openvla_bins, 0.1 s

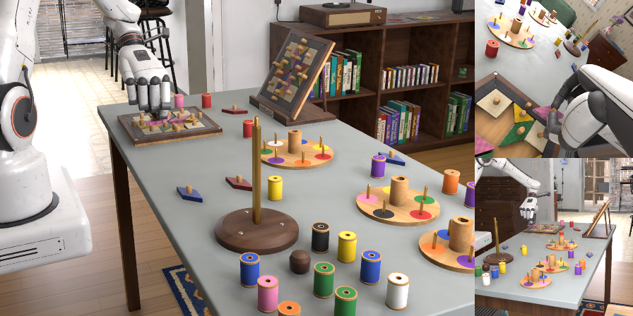R -205 -97 1403, 5 95 32, 48 26 -84, 0, tips 25 50 154, 26 78 157, 9 64 88, -15 60 80, -31 59 73. Base. Camera 1246, -1 -93 -37

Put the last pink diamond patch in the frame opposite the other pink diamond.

123 123 141 128 131 129 0 128 128 128 128 128 128 128 128 128 128 128 128 128 128 128 128 128 128
